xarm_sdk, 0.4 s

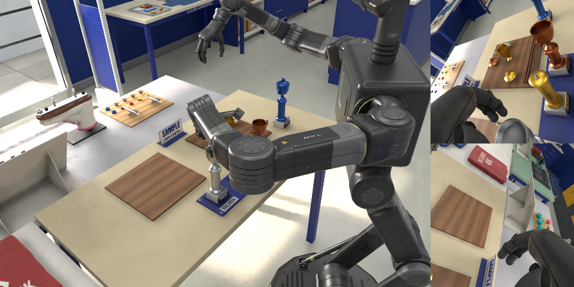R 519 -397 376, 1 0 -100, 71 71 0, 69, tips 15 5 124, 23 89 126, 7 88 126, -10 40 66, -21 39 60. L 458 11 236, 0 1 -100, -13 99 1, 65, tips 15 -7 124, 24 -86 125, 6 -87 125, -10 -39 62, -22 -40 56. Base. Camera 259 957 926, 16 -80 -58, -99 -16 -6
right.set_servo_cartesian([519.4, -397.2, 376.4, 179.9, 0.3, 135.0])
right.set_gripper_position(611)
right.move_thumb(14.8, 4.6, 124.3)
right.move_index(23.5, 88.7, 125.6)
right.move_middle(6.6, 88.5, 125.5)
right.move_ring(-9.7, 40.5, 65.6)
right.move_little(-21.4, 38.7, 59.9)
left.set_servo_cartesian([458.4, 10.8, 236.0, 179.6, -0.2, -172.6])
left.set_gripper_position(572)
left.move_thumb(14.8, -7.2, 124.3)
left.move_index(23.8, -86.2, 125.2)
left.move_middle(6.1, -87.4, 125.1)
left.move_ring(-9.6, -39.3, 62.1)
left.move_little(-22.0, -40.3, 56.2)
base.move(0.0, 0.0, 0.0)

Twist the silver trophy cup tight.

right.set_servo_cartesian([519.5, -397.9, 375.9, 179.9, 0.3, 134.9])
right.set_gripper_position(612)
right.move_thumb(14.8, 4.2, 124.4)
right.move_index(23.5, 88.6, 125.6)
right.move_middle(6.6, 88.3, 125.5)
right.move_ring(-9.7, 40.5, 65.5)
right.move_little(-21.2, 38.7, 59.9)
left.set_servo_cartesian([456.6, 10.0, 236.6, 180.1, 0.1, -140.3])
left.move_thumb(14.9, -7.1, 124.3)
left.move_index(23.8, -86.0, 125.2)
left.move_middle(6.0, -87.4, 125.2)
left.move_ring(-9.6, -40.1, 65.6)
left.move_little(-21.7, -39.8, 58.2)
base.move(0.0, -0.1, 0.0)
